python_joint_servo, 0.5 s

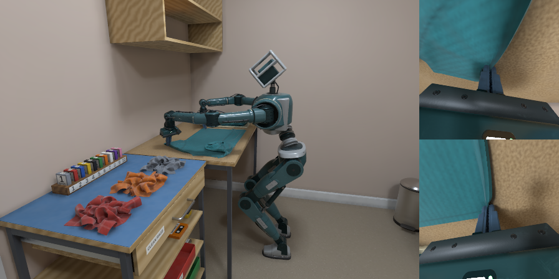R joints 91 33 -94 60 -86 90 -63, 585 -267 814, -5 0 -100, 100 0 -5, 3. L joints 87 28 -88 43 97 -72 -20, 676 246 816, 24 -22 -95, 56 82 -5, 2. Torso joints 255. Base. Camera -74 1737 1303, 28 -92 -27, -96 -29 -2
right.servo_j([1.590, 0.584, -1.643, 1.050, -1.505, 1.573, -1.103])
right.gripper.move(0.003)
left.servo_j([1.525, 0.483, -1.529, 0.759, 1.688, -1.264, -0.343])
left.gripper.move(0.002)
torso.move(0.255)
base.move(0.000, 0.000, 0.000)

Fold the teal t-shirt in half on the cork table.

right.servo_j([1.624, 0.660, -1.634, 1.198, -1.522, 1.560, -1.031])
right.gripper.move(0.001)
left.servo_j([1.609, 0.559, -1.535, 0.951, 1.631, -1.353, -0.405])
left.gripper.move(0.000)
